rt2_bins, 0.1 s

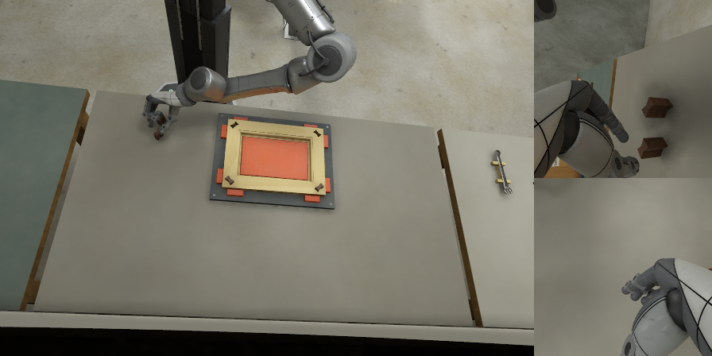R 608 -10 558, 44 88 17, 89 -45 2, 104, tips 9 -10 133, 25 112 135, 7 113 135, -11 113 131. L 412 218 57, 62 -2 -79, 3 100 0, 11, tips 15 -31 135, 16 -70 136, 7 -47 80, -11 -44 72. Base. Camera 772 671 955, -40 -9 -91, -49 86 14

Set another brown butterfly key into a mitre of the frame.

0 128 128 128 128 128 128 0 128 128 128 128 128 128 128 128 128 128 128 128 128 128 121 129 129 126 228 128 128 128 128 128 128 128 128 128 128 128 128 128 128 128
